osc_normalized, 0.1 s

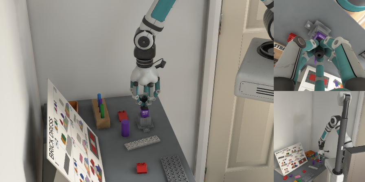R 493 130 866, 0 0 -100, -24 97 0, 16, tips 0 -16 146, 15 -5 146, 9 13 146, -8 14 146, -15 -5 146. Base. Camera 12 1373 1669, 33 -80 -50, -93 -38 0

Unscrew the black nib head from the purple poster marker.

[0.003, 0.002, 0.001, 0.001, 0.001, 0.297, 0.99, 0.000, -0.012, 0.011, 0.019, -0.002, 0.018, 0.009, 0.017, 0.015, -0.011, 0.011, 0.012, -0.017, -0.006, 0.017, 0.000, 0.000, 0.000]
